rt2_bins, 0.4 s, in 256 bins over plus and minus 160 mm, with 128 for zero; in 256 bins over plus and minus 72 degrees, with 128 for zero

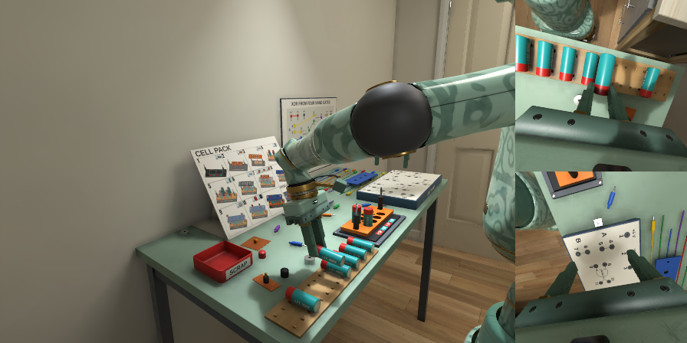R 422 -301 155, 0 0 -100, 99 -12 0, 92. L 460 296 71, -26 3 -96, 12 99 -1, 25. Base. Camera 223 840 388, 57 -79 -22, -82 -57 -5

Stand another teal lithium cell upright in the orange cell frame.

0 128 128 128 128 128 128 43 125 76 160 124 100 129 255 128 128 128
